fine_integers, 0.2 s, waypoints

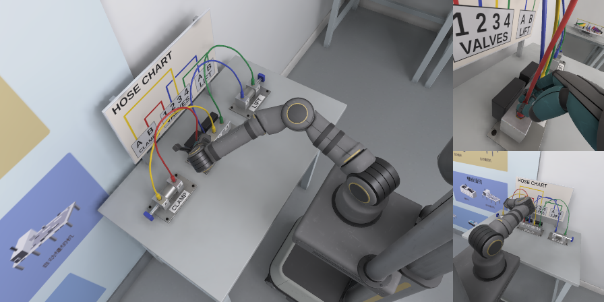R 619 79 93, 49 5 -87, 9 -100 -1, 4, tips 16 34 103, 20 47 105, 5 53 105. Base. Camera 110 510 1152, 33 -38 -86, -82 -56 -7
61905,7919,9335,-30068,-1291,-7957,383,1560,3366,10343,1977,4722,10477,545,5296,10533,0,0,0

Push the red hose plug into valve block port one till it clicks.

61925,7861,9405,-30025,-1216,-8043,2793,1160,1766,10444,2077,6022,10477,545,5996,10533,80,59,-7
